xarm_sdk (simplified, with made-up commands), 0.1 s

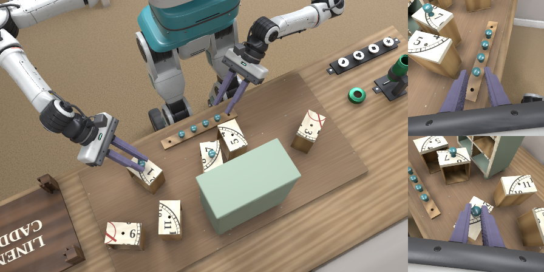R 470 -366 151, 43 51 -75, 76 -65 0, 20. L 376 -64 83, 28 -63 -72, -92 -40 0, 35. Base. Camera 888 -368 1147, -38 18 -91, 44 90 -1
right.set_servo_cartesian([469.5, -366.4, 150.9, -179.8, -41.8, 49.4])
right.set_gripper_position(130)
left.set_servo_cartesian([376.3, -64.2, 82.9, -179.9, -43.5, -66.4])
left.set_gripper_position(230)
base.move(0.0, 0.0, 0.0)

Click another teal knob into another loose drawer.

right.set_servo_cartesian([470.3, -365.5, 144.9, -179.9, -41.8, 49.3])
right.set_gripper_position(0)
left.set_servo_cartesian([376.3, -64.2, 82.8, -179.9, -43.6, -66.4])
